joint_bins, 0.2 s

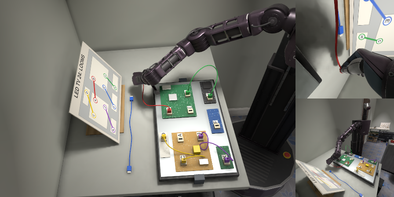R joints 18 60 -25 54 19 -77 29, 297 -655 49, -71 -26 -65, 53 -81 -24, 0, tips 9 38 105, 15 43 105, 5 38 53, -9 36 48, -19 35 44. Torso joints 753. Base. Camera 1019 -71 1040, -50 -38 -78, -55 83 -6

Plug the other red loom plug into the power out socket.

127 129 128 131 129 126 129 1 128 128 128 128 128 128 128 128 128 128 128 128 128 128 128 128 128 128 128
